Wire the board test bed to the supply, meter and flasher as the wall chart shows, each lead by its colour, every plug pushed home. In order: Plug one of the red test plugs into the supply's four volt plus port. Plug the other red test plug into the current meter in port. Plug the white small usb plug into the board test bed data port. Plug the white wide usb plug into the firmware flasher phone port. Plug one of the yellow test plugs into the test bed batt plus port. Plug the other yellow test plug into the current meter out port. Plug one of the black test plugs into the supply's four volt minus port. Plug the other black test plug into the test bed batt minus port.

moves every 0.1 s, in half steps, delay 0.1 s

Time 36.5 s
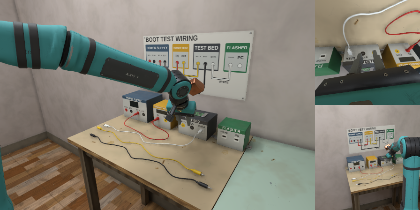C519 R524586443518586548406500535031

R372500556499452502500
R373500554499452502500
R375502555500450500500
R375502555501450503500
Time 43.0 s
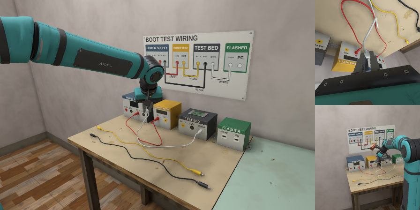C519 R487575453490587549402499480015

R625506429498542499500
R624508428498542499500
R624510428499542497500
R624512428499542497500
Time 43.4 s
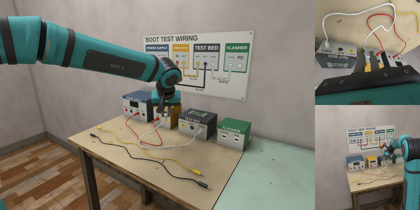C519 R511576439503587549400499507015

R624516428499542497500
R624518428498542499500
R624520428498542499500
R624520428498540499500
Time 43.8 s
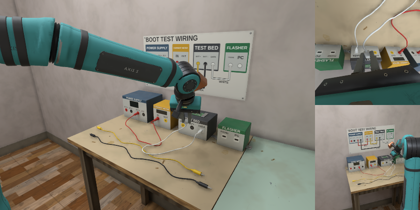C519 R532579427514587547405499531015

R623526429499540497500
R618538445499538497500
R610550466499536497500
R588558498498528499500
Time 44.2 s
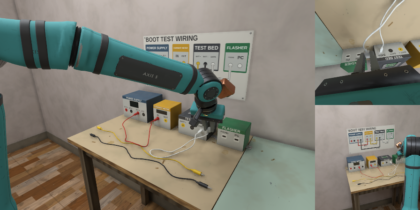C519 R553585417525587543414499552015

R563560520498520499500
R537548527
R519532523499506497500
R508516514
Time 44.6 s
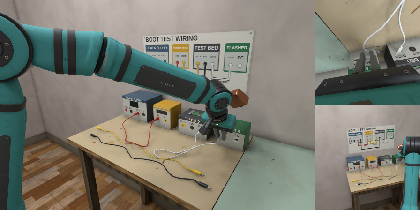C519 R561593420528587540419499559015

R502508508
R502504504
hold
hold
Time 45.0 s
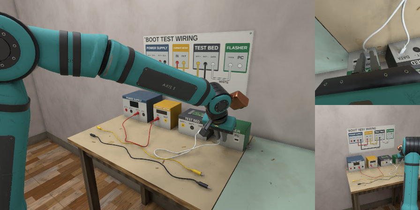C519 R562595422529587539420500560015

hold
hold
hold
R496496500
R495496501
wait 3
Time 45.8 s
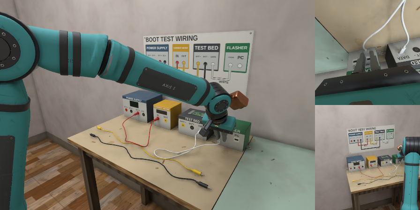C519 R562595422529587539420500560015

hold
R501498503
R502498504
R505498508
R504498509
R505496510
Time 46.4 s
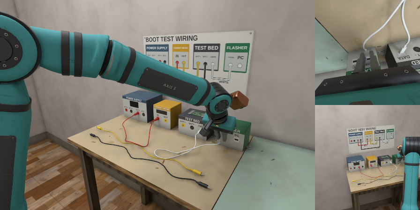C519 R563596423529587539420500560015

R505496510
R506496509
R507496511
R509496512
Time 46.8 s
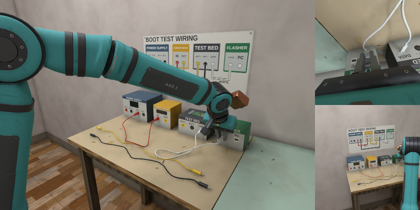C519 R564596424529588539420500560015

R508496514
R509498512
hold
R501498503
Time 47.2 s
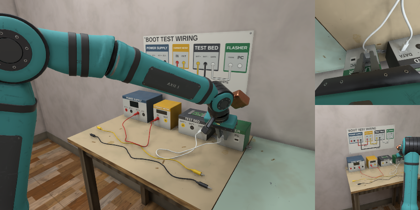C519 R565596425528588538420500560015

R499498502
R498498499
R497496498
hold
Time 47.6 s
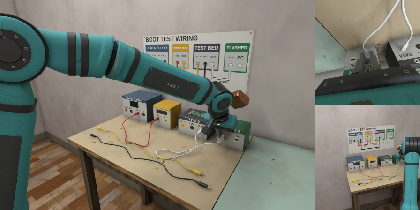C519 R565596425529587539420500560015

R497496498500500500500
hold
hold
R497496498500500500511
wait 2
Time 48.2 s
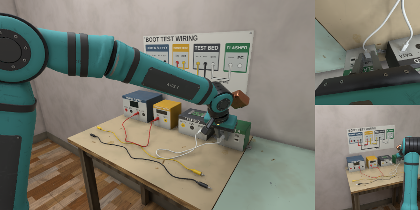C519 R565596425529587539420500560026

hold
R497496498
R493484493500508500500
R486468484500516500500
R477456472500528500500
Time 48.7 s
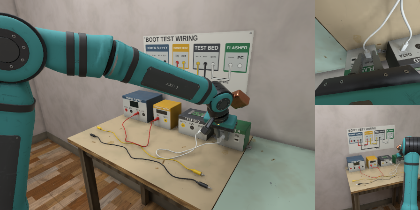C519 R564594424530587538422500563026

R470452461500538500500
R464462455500546500500
R463474454498548499500
R462486455498548499500
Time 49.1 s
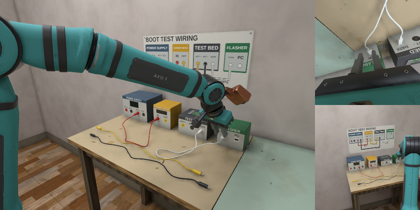C519 R559588418537587531437499577026

R462494455498548499500
R462498455500548500500
R460500454500548500500
R459498456500548500500
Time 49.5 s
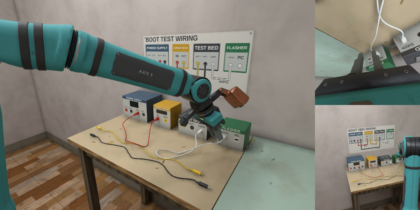C519 R553587410545587518464499593026

R459498456497550501500
R459500456497550501500
R458500453497550501500
R458500453500548500500
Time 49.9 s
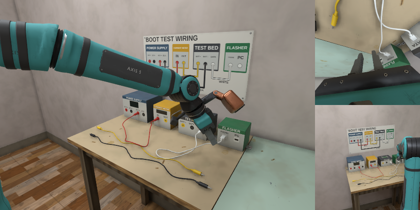C519 R547587403548588506489500599026

R457500455500548500500
R457500455500548500500
R457500455499548502500
R457504455497548501500
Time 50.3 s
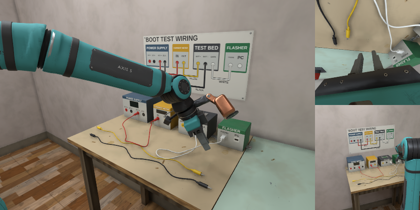C519 R539588394547588491521499598026

R458508458497548501500
R462516463500548500500
R466526468500548500500
R475534475499542502500
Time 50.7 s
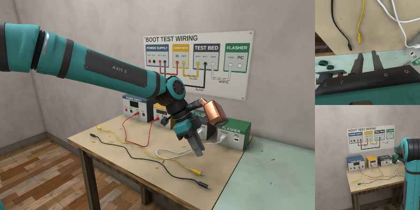C519 R533591388543588478547499588026

R483536482499536502500
R490530489499526502500
R494524494500516500500
R495516497500510500500
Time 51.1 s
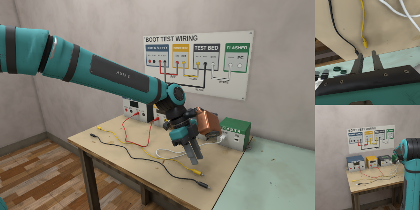C519 R531596385538588471561500579026

R497510498
hold
hold
hold
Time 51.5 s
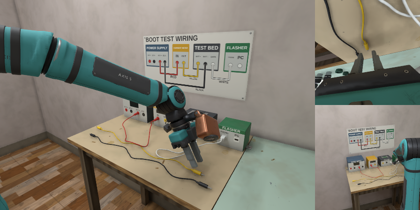C519 R531598385537588469564500577026

R497516501
R497532501500502500500
R497544501
R498542499
R498526499
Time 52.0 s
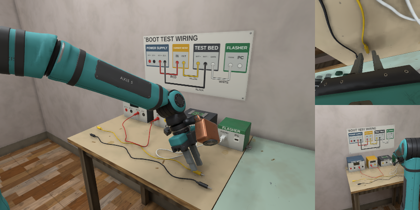C519 R531603385537588469565500576026

hold
hold
R497498501500500500474
hold
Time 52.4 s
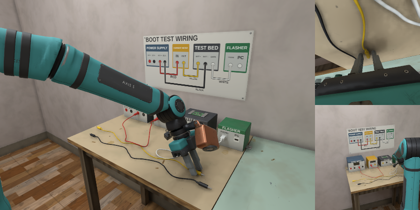C519 R531606385537588469564500576026

hold
R498498499
R498496499
R498480499500492500500
R499460502500484500500
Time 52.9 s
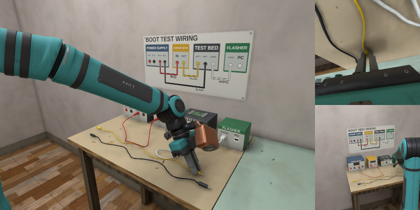C519 R531606385537588469564500576011

R498438508500472500500
R497426517500462500500
R495430532501454498500
R492442544501452498500
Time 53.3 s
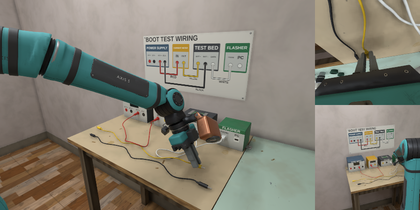C519 R530598386540588474554501584011

R488458554501450498500
R484472561501450498500
R483484567500450500500
R481490570503452499500
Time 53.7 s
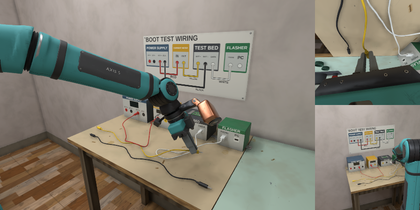C519 R529590395546588486527501596011

R481496573502452501500
R479496574503452499500
R479498574500450500500
R478496575503450499500
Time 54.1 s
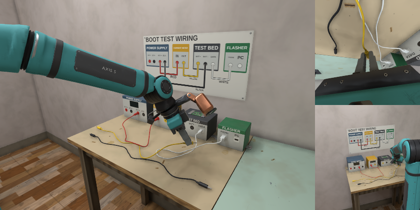C519 R526589407548588500499501600011

R478498575502450501500
R478498575502452501500
R479498574502452501500
R476496574503450499500
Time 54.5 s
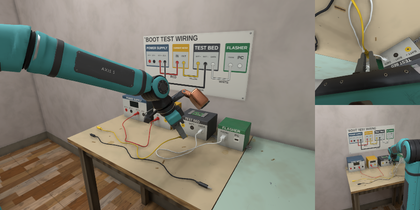C519 R523589420546588514470501595011

R479496574503450499500
R479498574503450499500
R485506578502452501500
R492512582502452501500
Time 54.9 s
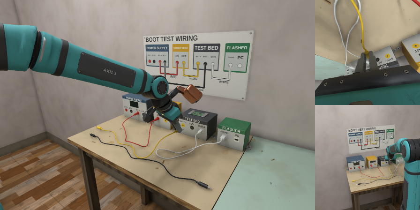C519 R519589434539588528441501581011

R504522578502458501500
R516526570502464501500
R517526553502476501500
R516520535500484500500
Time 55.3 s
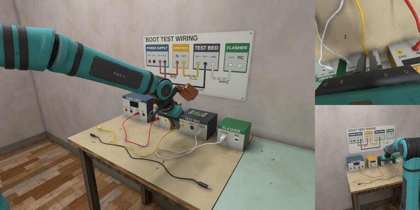C519 R519592446532588536425500566011

R509512520
R505506510500496500500
hold
R502498501
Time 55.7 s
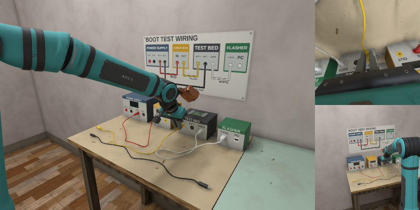C519 R521596451529588538420500560011

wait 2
R498498499
hold
R499498502
R501498503
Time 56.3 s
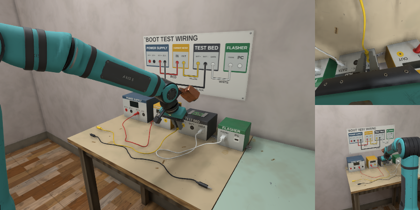C519 R522596451529588538420500560011

R504498505
R505498508
R506496509
R507496511
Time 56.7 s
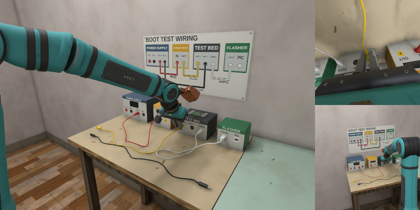C519 R523596452529588538420500560011

R508496510
R505498510
R507498511
R507498511
